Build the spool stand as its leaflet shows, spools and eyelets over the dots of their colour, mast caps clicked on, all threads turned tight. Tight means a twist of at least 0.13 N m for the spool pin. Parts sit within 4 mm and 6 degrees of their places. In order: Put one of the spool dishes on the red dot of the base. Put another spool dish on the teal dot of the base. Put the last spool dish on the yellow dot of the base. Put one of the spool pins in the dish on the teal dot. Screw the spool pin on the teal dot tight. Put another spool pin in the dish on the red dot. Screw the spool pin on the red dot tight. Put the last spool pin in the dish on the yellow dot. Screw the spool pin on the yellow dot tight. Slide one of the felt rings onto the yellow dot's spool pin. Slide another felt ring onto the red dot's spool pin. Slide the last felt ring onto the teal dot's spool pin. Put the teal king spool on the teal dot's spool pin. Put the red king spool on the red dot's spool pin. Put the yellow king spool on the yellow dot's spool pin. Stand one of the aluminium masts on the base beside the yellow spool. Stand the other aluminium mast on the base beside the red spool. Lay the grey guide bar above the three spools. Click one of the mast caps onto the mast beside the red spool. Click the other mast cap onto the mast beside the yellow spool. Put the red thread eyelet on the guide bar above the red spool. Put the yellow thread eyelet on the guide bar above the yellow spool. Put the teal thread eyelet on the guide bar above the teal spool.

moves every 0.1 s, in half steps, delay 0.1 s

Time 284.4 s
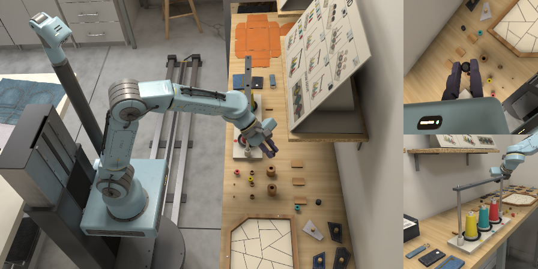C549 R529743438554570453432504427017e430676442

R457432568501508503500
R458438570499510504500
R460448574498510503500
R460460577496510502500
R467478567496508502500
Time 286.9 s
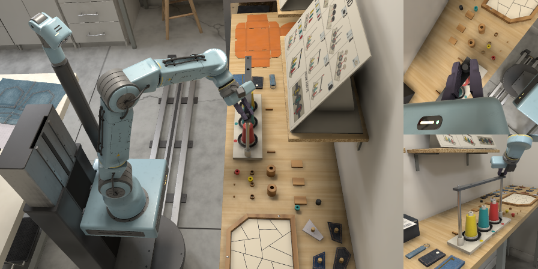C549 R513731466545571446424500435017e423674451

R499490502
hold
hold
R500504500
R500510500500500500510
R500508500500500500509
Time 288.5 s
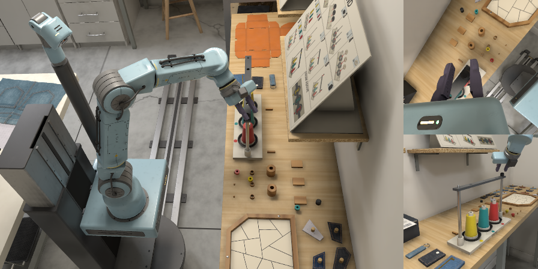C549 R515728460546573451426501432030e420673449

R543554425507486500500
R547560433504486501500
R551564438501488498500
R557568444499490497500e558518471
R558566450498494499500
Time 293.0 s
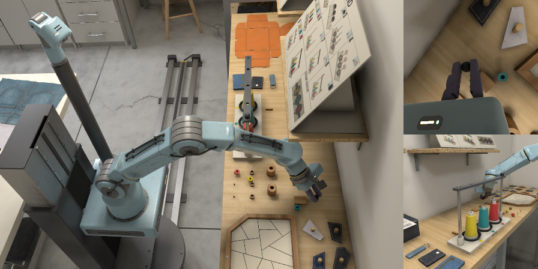C549 R564780415546579459433500426017e469703430

R422428527493488496500
R419430530495488497500
R419430535498486496500
R419432537501482498500
R421436539503480499500
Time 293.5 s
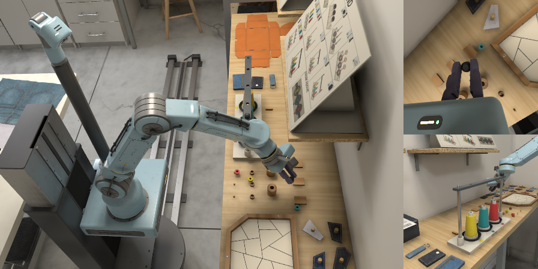C549 R542761423554575462443500418017e446684435

R421436543503480499500
R421436546504478501500
R420434547503478502500
R424436552503476502500
R430438561505474503500
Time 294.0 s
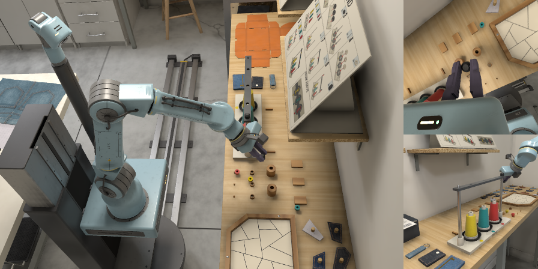C549 R521743435561576476461502408017e418672439

R439440572505472503500
R450444585503470502500
R466450598502470501500
R482458606502472501500
R499466610502472501500
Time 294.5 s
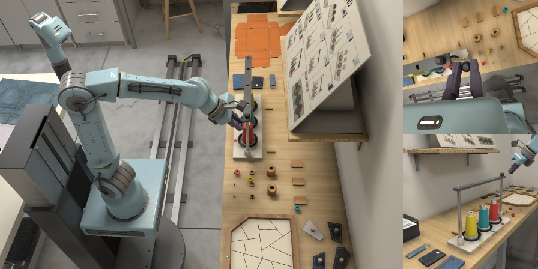C549 R507728457564577494486504401017e396670448

R510474610500474500500
R519480612500476500500
R524486612498480499500
R526492612498482499500
R525496610500484500500
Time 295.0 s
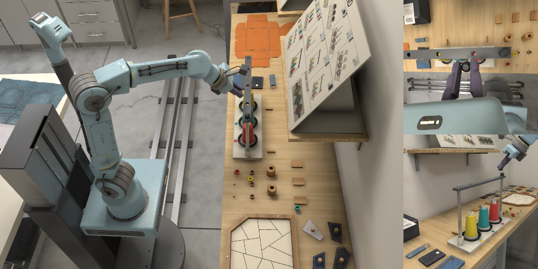C549 R511722488564577507508503400017e405670447

R524498612500486500500
R523500609499488502500e589524514
R523504609499490502500
R525506606499492502500
R522508611499494502500
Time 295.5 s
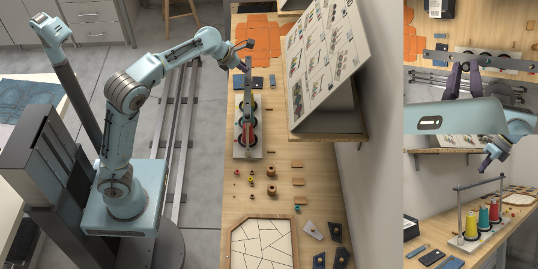C549 R518722518561578514519502402017e428675451

R521512605498496503500
R517510589
R514508569499498502500
R508510539
R503512514
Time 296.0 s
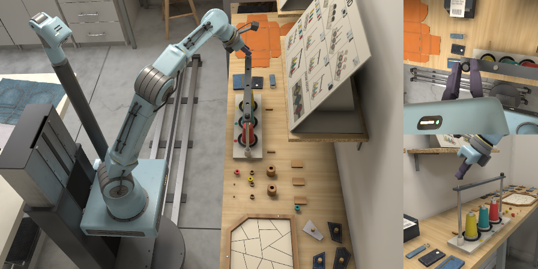C549 R523725542559580514522501403017e445686467

R500506500
hold
hold
R500500500
R500502500
R502510501
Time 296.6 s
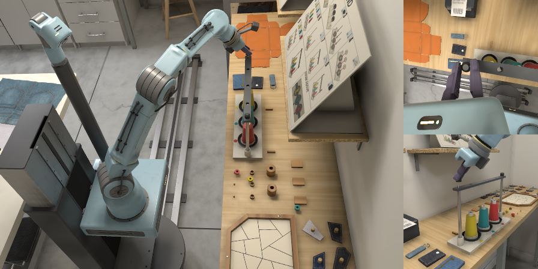C549 R523726542559580514522501403017e446687468

R502516501497500501500
R502518501
R500518500
R503518499
R506518499
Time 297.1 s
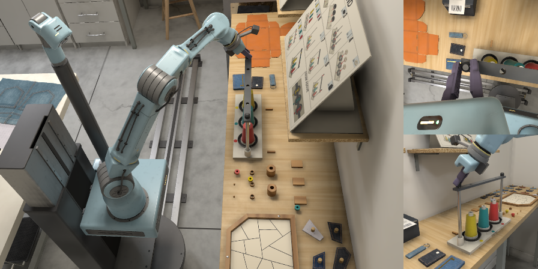C549 R523731543559580513523500403017e446688469

R504522501
R506528502
hold
hold
R503516499
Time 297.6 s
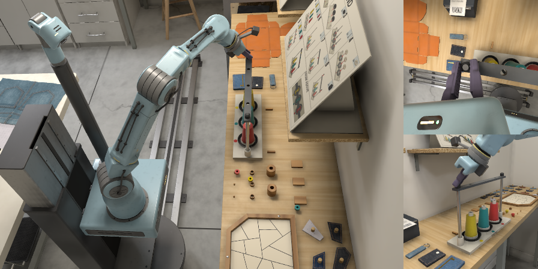C549 R524731543560579515523501403017e447687469

R500506500
R498496499
R498488499
R498488499
hold
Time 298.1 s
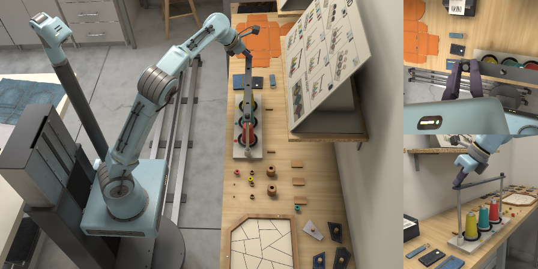C549 R523730543559580514523500403017e446688469

hold
R500504500
R500510500500500500510
R500508500500500500509
hold
hold
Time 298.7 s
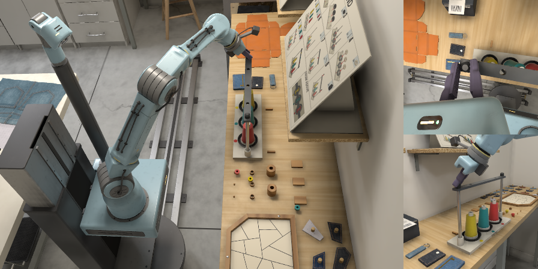C549 R523731543559580514523500403024e446688469

R500498500
R501488496
R498478492500498500504
R492476483502496501500
R485482473504494501500
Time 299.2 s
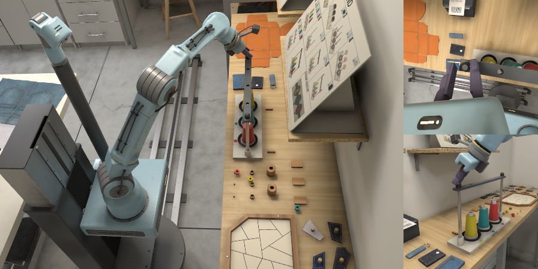C549 R523728542559580514523500403027e446687468

R469494453509490501500
R455508434511486502500
R453518420511488502500
R455526417511492502500
R461532411507502500500
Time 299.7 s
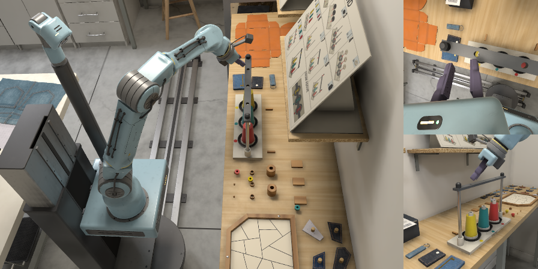C549 R514728527556579525532508406030e433678452

R465536404504512498500
R472540402499522497500
R477544398498530496500
R481546398496536495500
R484546398495540497500
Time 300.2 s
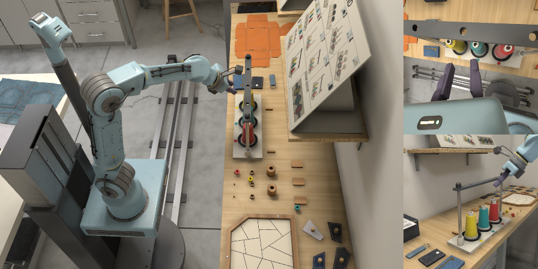C549 R505738501561577520519510402030e411671446

R488550400494540498500
R490554404493538500500
R491560405493536503500
R496564406496532507500
R500568411498528511500
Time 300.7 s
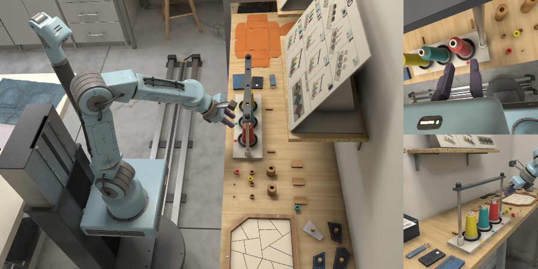C549 R501752474564576493483505402030e406670447

R502574415498524513500
R505576421502520516500
R506574427503518517500
R506560441503514514500
R505540465501508510500
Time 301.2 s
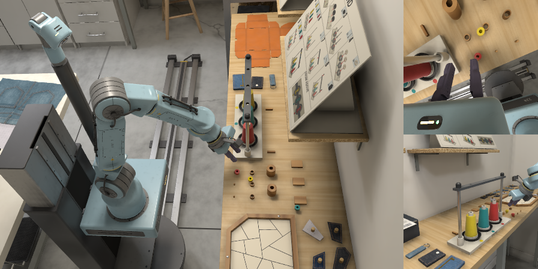C549 R502772451551584480462501408030e420673441

R501520481
R500508493
R500500500500500500500
hold
R500500500
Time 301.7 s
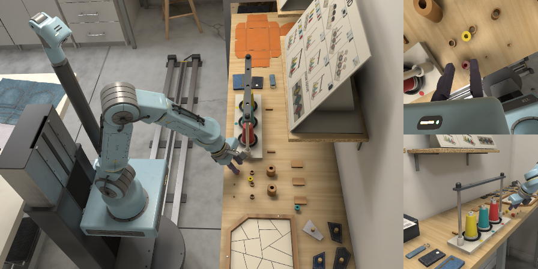C549 R502778446546586479459500409030e426675438

R497506501502500501500
R498516503
R498524503
R499526504
R501522506
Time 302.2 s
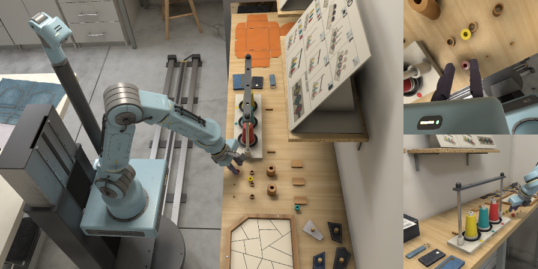C549 R502781447545587479458500409030e428675438

R503516507
hold
R502502501
R500500500500502500470
hold
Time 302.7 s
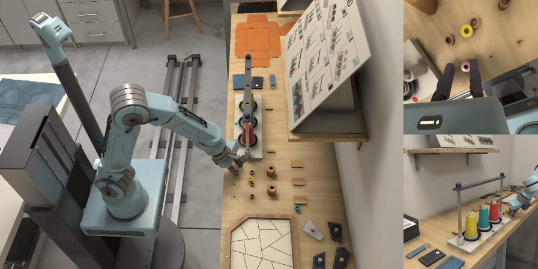C549 R502785448546587479459500409030e432677438

hold
hold
hold
hold
hold
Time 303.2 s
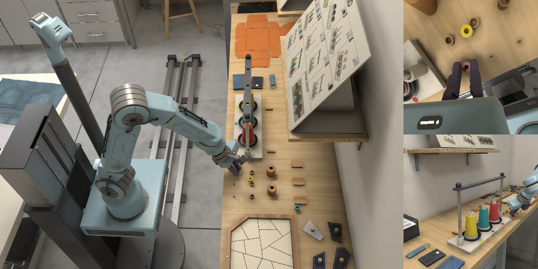C549 R502785448545587479458500409016e432677438

R500496500
R500490500
R500486500
R500484500
R500488500
hold
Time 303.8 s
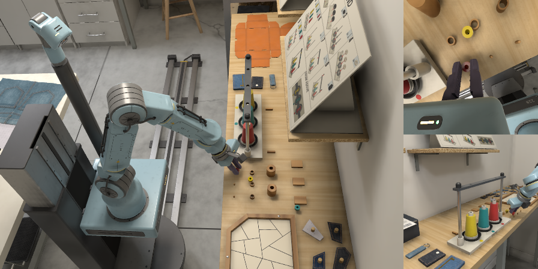C549 R502782448545587479458500409016e429676438

hold
R500488507500498500500
R497472515500496500500
R494448527502494501500
R492428540502492501500
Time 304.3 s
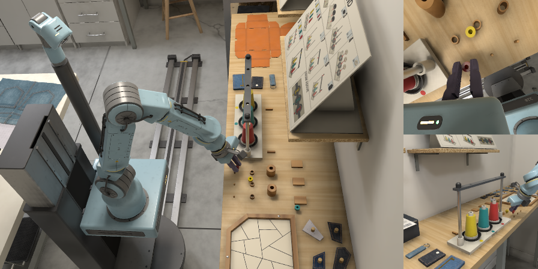C549 R502778449546587480459500409016e426675439

R492416548502490501500
R493414550502490501500
R498412549
R502414547500496500500
R507412548
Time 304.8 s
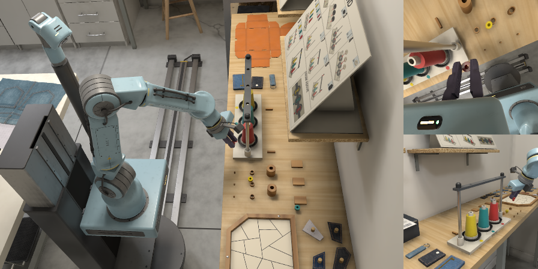C549 R501756461547587484466501406016e411671444

R509410547
R516412544
R522414546500502500500
R538428547498506499500
R552444545497510498500
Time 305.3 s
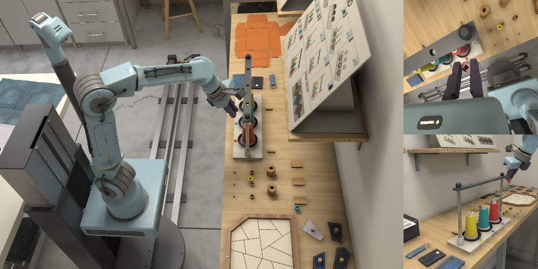C549 R504732474547587485466501406016e409671446

R554472534497512498500
R546498521495510497500
R528510509
R511512502
R500508500
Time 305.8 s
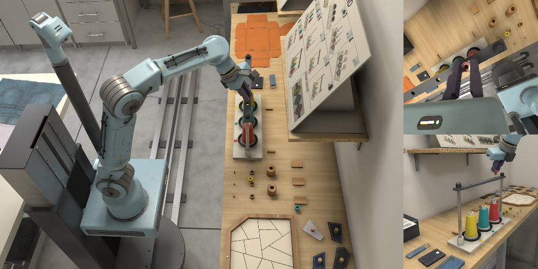C549 R516726482546586478459499409016e426675446

hold
hold
hold
R499508497
R498514496
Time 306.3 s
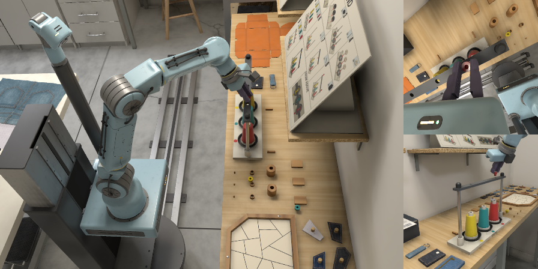C549 R516727482547586478459499409016e426675446

R498516496502500501500
R500514500
R500514500
R500512500
R500506500
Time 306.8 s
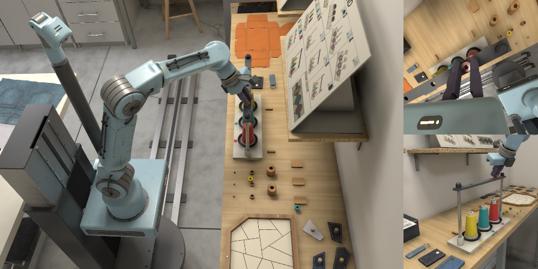C549 R516731482546586479459499409016e426675445

hold
R500504500500500500500
hold
hold
R500504500499500502510
